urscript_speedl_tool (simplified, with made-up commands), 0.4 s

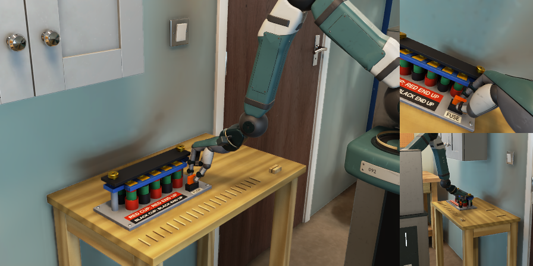R -5 580 1189, -32 93 -15, -65 -10 75, 1, tips 18 35 125, 20 56 127, 6 45 62. Base. Camera 628, 1 35 93, 100 -2 0

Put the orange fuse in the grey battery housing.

speedl(in_tool([0.000, 0.000, 0.000, 0.00, 0.00, 0.00]), a=5)
rq_move(239)
set_thumb([-0.004, -0.003, 0.000])
set_index([-0.003, 0.012, -0.001])
set_middle([0.000, -0.003, 0.010])
set_base([0.000, 0.000, 0.000])
